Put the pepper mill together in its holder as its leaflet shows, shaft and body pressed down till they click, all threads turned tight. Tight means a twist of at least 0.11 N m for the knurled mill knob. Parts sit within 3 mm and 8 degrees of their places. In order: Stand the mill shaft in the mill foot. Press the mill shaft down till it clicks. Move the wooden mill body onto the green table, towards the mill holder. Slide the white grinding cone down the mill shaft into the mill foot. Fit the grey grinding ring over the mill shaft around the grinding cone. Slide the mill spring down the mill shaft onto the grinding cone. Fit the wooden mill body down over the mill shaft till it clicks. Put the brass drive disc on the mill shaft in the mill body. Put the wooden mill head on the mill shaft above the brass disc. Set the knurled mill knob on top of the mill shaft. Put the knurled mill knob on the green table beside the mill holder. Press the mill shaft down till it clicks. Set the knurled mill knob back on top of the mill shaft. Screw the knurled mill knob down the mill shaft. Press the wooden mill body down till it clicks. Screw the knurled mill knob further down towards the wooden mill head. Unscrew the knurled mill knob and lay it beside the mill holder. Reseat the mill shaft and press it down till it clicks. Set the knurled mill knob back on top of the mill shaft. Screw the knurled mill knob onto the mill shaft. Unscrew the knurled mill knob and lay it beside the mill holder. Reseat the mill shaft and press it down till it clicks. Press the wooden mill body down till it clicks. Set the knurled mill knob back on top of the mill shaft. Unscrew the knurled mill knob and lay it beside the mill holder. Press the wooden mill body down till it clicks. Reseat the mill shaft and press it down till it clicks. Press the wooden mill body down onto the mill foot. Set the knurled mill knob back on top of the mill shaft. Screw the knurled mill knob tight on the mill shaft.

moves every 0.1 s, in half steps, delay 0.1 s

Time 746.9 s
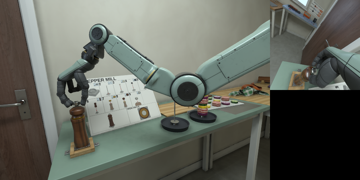C511 R441532372501600501400501496034t519529649i531582650m508583649r487549579e539521355

R500498500497430500500
R500498500497434500500
R500500500497438500500
R500500500497448500500
R500498500497458500500
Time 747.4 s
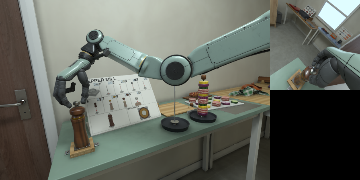C511 R440532372500600501428500430034t519529649i531582650m508583649r487549579e533501366

R500498500499476498500
hold
hold
hold
hold
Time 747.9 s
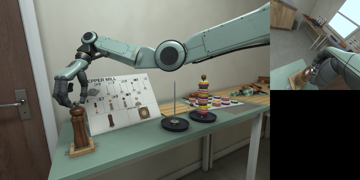C511 R440531372500600500440500420034t519529649i531582650m508583649r487549579e531495367

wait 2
Rt500502500i500499500m500499500
Rt500504500i500496500m500496500
Rt500504500
Rt500504500i500496500m500496500
Rt500504500i500496500m500496500
Rt500504500i500496500m500496500
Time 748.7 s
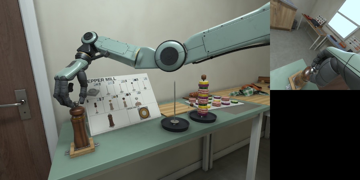C511 R440531372500600500439500420025t520534649i531578650m508579649r487549579e531496367

Rt500499500i500496500m500496500
Ri500496500m500496500
Ri500501500m500496500
Rm500496500
Rm500496500
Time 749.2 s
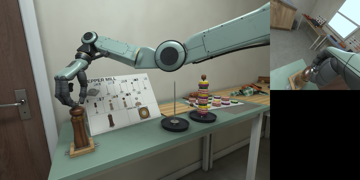C511 R440531372500600500439500420021t519533649i531575650m508572650r487549579e531496367

Rm500496500
Rm500496500
Rt500502500m501500500
Rt501513497i499495499m500496498r500500498
Rt501518495i499492498m500494496r500500496
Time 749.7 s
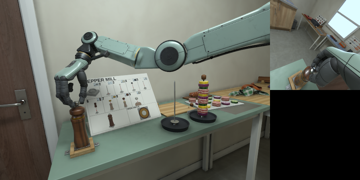C511 R440531372500600500439500420020t520534649i531576650m508569650r487549579e531496367

Rt501515496m499493496
Rt501517495i499492497m499491495r500500496
Rt501520494i499491497m499490496r500500497
Rt502521493i498490497m499490496r500500497
Rt502522493i498489497m500489496r500501497
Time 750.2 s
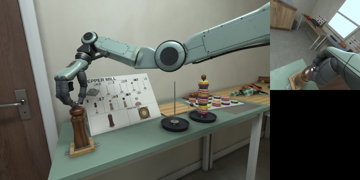C511 R440531372500600500439500420014t520538648i531574649m507568649r487549573e531496367

Rt502522493m500489495r500501497
Rr500501497
R501504502
R501510502r500501498
R502512499t502524492i499488496
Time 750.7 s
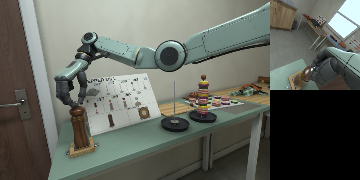C511 R440532372500600500439500420014t520538648i530574650m508567649r487550569e531496367

R502514499500506500500t502527490i498486495m499488494r500501498
R500514500500524500500t503531488i498485494m499486493r500501499
R500514500500538497500t503532487i497484494
R502514499500548497500
R502512499500558500500t505530488i497482494m499490495
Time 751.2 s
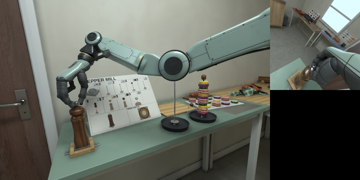C511 R440532372500600500424500435010t518540647i531574649m508563647r487551567e534503366

R503512497500564500500
R502512496500568497500
R502512496500576497500
R499512496502582499500
R499512496502582499500t506529488i495481493m499492496
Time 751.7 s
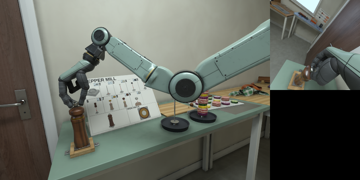C511 R441532372499600499400499495009t518541647i533574650m508563647r487551567e539520357

R500510494502584499500
R500512497502586496500
R500512497502584496500m499494497
R500510497503584497500
R499510498503584497500
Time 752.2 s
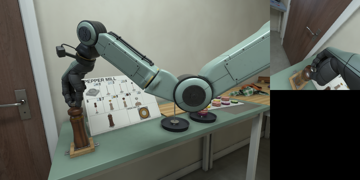C511 R441532372499600499433500574009t519541647i531575650m508562647r487551567e536521342

R499510498503578497500
R500510497500570497500
R500510497500564497500t506529489i496479492m499495498
R500510500502560496500
R500510500500552497500
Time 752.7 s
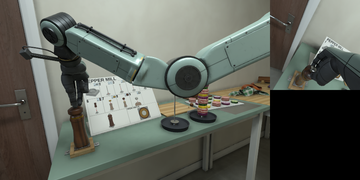C511 R441532371499600499488500599009t519541647i531576650m507562647r487551567e529510336

R499510498500544497500
R499510498500538497500
R500510497500522500500
R502510499
hold
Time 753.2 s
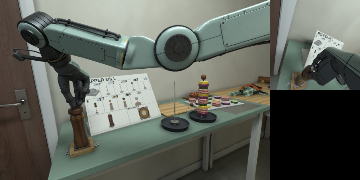C511 R441532371499600500520500598009t519541647i530576650m507561647r487551567e523494335

Ri497477491m500496498
hold
R500506500
R500502500
R500500500t506529488m500497499
R500498500
Rt505525490i498479492m501498500
R500498500t505519494i498482494m501501501
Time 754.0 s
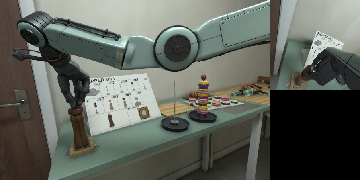C511 R440532371499600500520500598009t519541647i530576650m507562648r487551567e523493335

hold
hold
Rt504520493
Rt502513496i498488496
Rt500503499i500497499
Rt500499500i500501500
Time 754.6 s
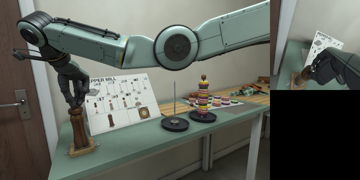C511 R440532371499600500520500598010t520540648i531576650m508563648r487551567e523493335

Rm500501500
Rt500499500m500502500
Ri500501500
Rt500496500i500503500m500505500
Rt500493500i499507499m500514501r500498504
Rt500492500i499509499m500519500r500497507
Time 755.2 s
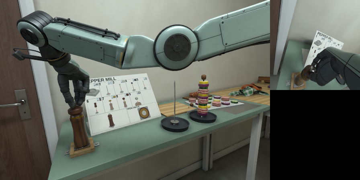C511 R440532371499600500520500598018t520537648i531580650m508567648r487551568e523493335

Ri500506500m500515501r500497508
Ri500501500m500507501r500499507
Ri500498500m500501501r500500505
Rt500499501i500497500
Ri500497500r500500502
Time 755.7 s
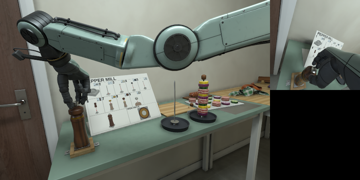C511 R440532371499600500520500598036t520530648i531585650m508583650r487548579e523493335

hold
hold
hold
hold
hold
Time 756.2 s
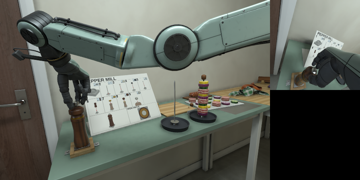C511 R440532371499600500520500598035t519529649i531583650m508583650r487548580e523493335

hold
hold
R500500500500484500500
R502498499500466500500
R503500500502458499500
R501500502500450500500
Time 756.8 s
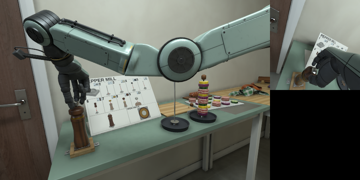C511 R441532371500600500499500600035t519529649i531583650m508583650r487548580e526503335

R501502502500442500500
R501502502500440500500
R501500502500434500500
R501500502500424500500
R501500502498420501500
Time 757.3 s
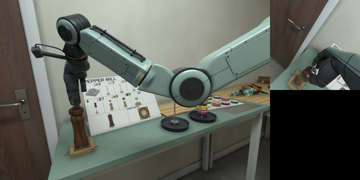C511 R441532371500600501446500584035t519529649i531583650m508583650r487548580e533517338

R500500503497418500500
R500500503497416500500
R498500501498416501500
R500500500498418501500
R500500500497418500500
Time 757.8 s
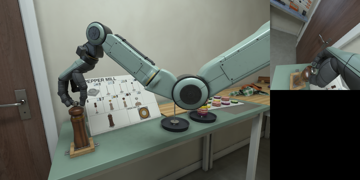C511 R441532372500600501401500512035t519529649i531583650m508583650r487548580e540523352

R500500503497418500500
R500498503497422500500
R498500501497430500500
R498500501497434500500
R500498500497440500500
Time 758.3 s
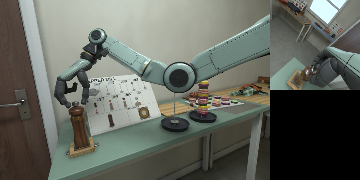C511 R440532372500600501418500443035t519529649i531583650m508583650r487548580e535509363

R500498500497448500500
R500498500499456498500
R502498499499476498500
hold
hold
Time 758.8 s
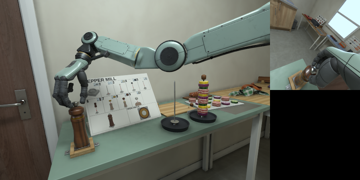C511 R440531372500600500440500420035t519529649i531583650m508583650r487548580e531496367

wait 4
Rt500503499i500499500m500499500
Rt500506499i500496500m500496500
Rt500505500m500496500
Ri500496500m500496500
Rt500503500i500496500m500496500
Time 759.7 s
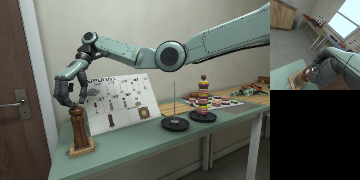C511 R440531372500600500439500420026t520534648i531580650m508579650r487548580e531496367

Rt500504500i500496500m500496500
Rt500504500i500496500m500496500
Rt500503500i500496500m500496500
Rt500499500i500501500m500496500
Rm500495500
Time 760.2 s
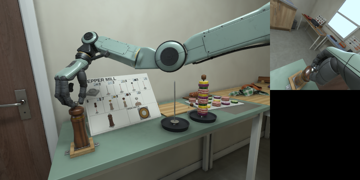C511 R440531372500600500439500420019t520537649i531575650m508574650r487548580e531496367

Rt501509498i499496499m500498499
Rt502522493i499489497m500493496r500500497
Rt502522493r500500496
Rt502522493i498488497m500491496
Rt502522492i497487496m499490496r500500496
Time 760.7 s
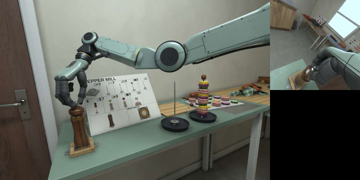C511 R440532372500600500439500420015t520540648i531575650m508572649r487548576e531496367

hold
Rr500500497
Rt501522492i498486495r500501497
R500500500
R500504500t502524491r500501497
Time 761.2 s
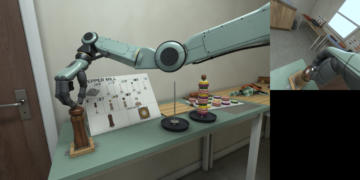C511 R440532372500600500439500420014t520540648i531575650m507571649r487549572e531496367

R500508500i498486495m500490495r500501497
R501512502t502526490i498485495m500489495
R501514502500504500500t503529489i497483494m500488494r500501498
R500514500500522500500t503531487i497482494m500487494r500502499
R500514500500538497500
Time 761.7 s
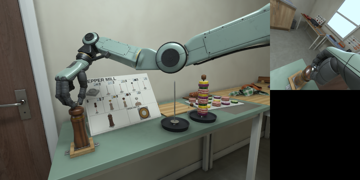C511 R440532372499600500434499425013t519541648i531575650m507571649r487551568e533500366

R500514500500546497500
R500514500502556499500
R502514499502564499500
R502514499499570498500
R500514500499576498500
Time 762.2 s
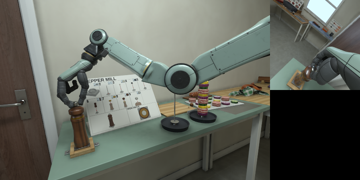C511 R441532372499600499404499471013t519541648i532575650m508571649r487552568e538517360

R500514500502580499500
R500514497503582497500
R500514497502584496500
R500514497500584497500t504530488i496481493
R500514497502584499500
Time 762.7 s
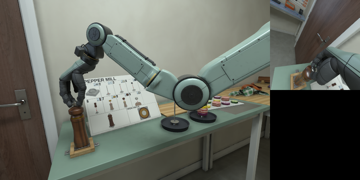C511 R441532372499600499412500548013t519541648i532575650m508571649r487552568e539524347

R500514497502584496500
R500514497502584496500
R499514498502580496500
R499514498500572497500
R499514498502564499500
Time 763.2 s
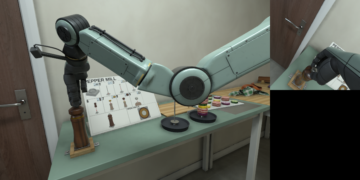C511 R441532372499600499469501595013t519541648i532575650m508571649r487552568e531513337

R500514497502560496500
R502514499500554497500
R499514498500546497500
R499514498500538497500
R500514500499522498500
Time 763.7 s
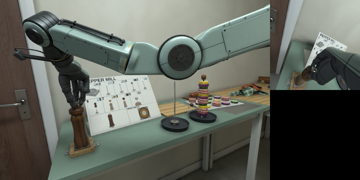C511 R440532371499600500516500599013t519541648i532575650m508571648r487552568e523495335

R502514499499508498500
hold
R500514500
hold
R500512500
R500508500
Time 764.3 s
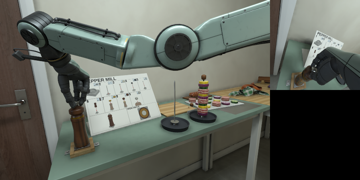C511 R441532371499600500520500598013t520541648i532575650m508571648r487552568e523493335

R500504500
R500502500t505530488i496480493m500488495
R500500500
hold
R502500499
hold
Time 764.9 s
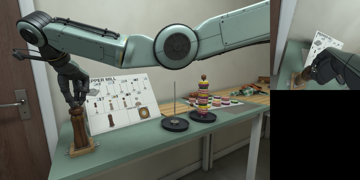C511 R441532371500600500520500598013t521541648i531575650m508571649r487552568e523493335

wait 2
Rt501516495i498489497m500494498
Rt499500500i500499500m500499500
Rt500499500i500501500m500501500
hold
Rt500501500i500501500m500501500
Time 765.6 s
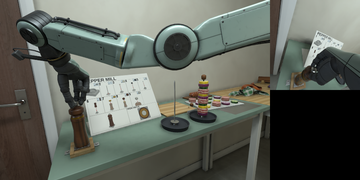C511 R441532371500600500520500598017t521538648i532577650m508572649r487552568e523493335

Rt500500499i500501500m500501500
Rt500496500i500505500m500506500r500500501
Rt499491500i499508499m500512500r500498505
Rm500511500r500497508
Ri499502500m500505501r500497508
Rt499499500i500499500r500499506
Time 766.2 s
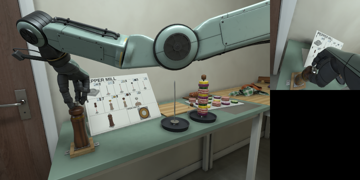C511 R441532371500600500520500598035t520530648i531585650m508583649r487549574e523493335

Ri500498500r500500504
Rr500500503
hold
hold
R500500500500484500500
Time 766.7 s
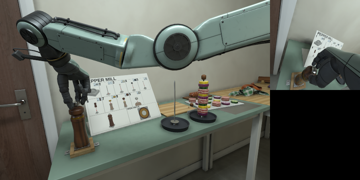C511 R441532371500600500520500598034t520530648i531583650m508583650r487549579e523493335

R501500502500466500500
R501500502500458500500
R501500502500450500500
R501500502500444500500
R500502500500440500500
